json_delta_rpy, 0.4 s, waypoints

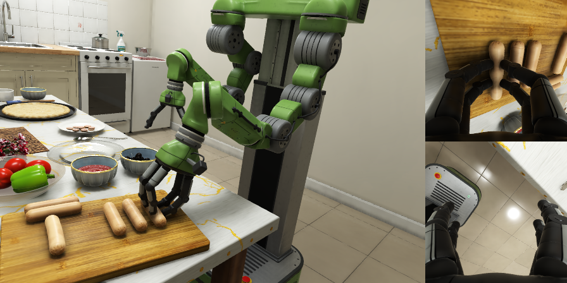R 317 -218 811, 12 -1 -99, 63 -77 9, 126, tips 18 -74 147, 18 74 147, -18 74 147, -18 -74 147. L 668 208 799, 43 -6 -90, 87 -23 43, 9, tips 18 13 146, 18 -12 146, -18 -12 146, -18 14 146. Camera 1030 688 1151, -69 -65 -31, -71 70 11

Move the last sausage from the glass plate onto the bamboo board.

{"right": {"position": {"x": 0.0, "y": 0.1, "z": 0.0}}, "left": {"position": {"x": -0.3, "y": 0.1, "z": 4.1}, "grip": 0.33, "thumb": {"thumb_x": 0.0, "thumb_y": 17.6, "thumb_z": 0.5}, "index": {"index_x": 0.0, "index_y": -18.9, "index_z": 1.1}, "middle": {"middle_x": 0.0, "middle_y": -18.4, "middle_z": 0.2}, "ring": {"ring_x": 0.0, "ring_y": 17.1, "ring_z": 0.2}}}
